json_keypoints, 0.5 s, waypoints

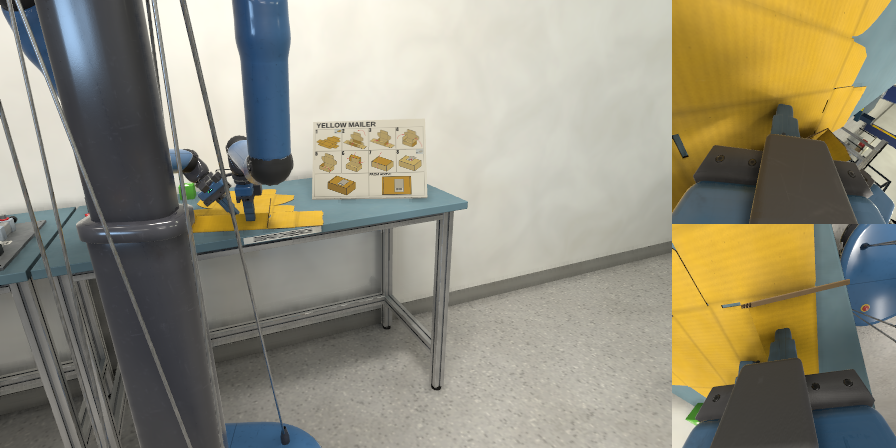R 445 -72 879, 18 0 -98, -98 -2 -18, 0. L 531 -4 866, 2 -58 -81, 0 -81 58, 0. Base. Camera -806 -338 1302, 94 0 -34, -1 -100 -4
{"right": {"points": [423.2, -72.4, 997.5, 454.5, -72.1, 881.2, 434.8, -72.4, 877.7]}, "left": {"points": [527.9, 66.3, 963.6, 530.5, -11.7, 871.9, 530.6, 4.6, 860.2]}, "base": [0.0, 0.0, 0.000]}

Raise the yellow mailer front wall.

{"right": {"points": [427.9, -73.5, 984.9, 458.4, -73.8, 868.4, 438.6, -74.1, 865.0]}, "left": {"points": [527.3, 64.5, 953.9, 527.4, -12.6, 861.4, 527.4, 3.8, 850.0]}}
